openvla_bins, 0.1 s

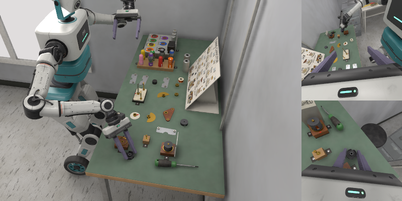R -100 255 1199, 41 90 16, -76 43 -49, 42. L -148 -376 1473, -8 97 -21, -98 -4 20, 128. Base. Camera 1014, 1 -74 -67

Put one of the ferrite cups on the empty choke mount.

128 122 123 128 128 128 71 128 128 128 128 128 128 255 128 128 128
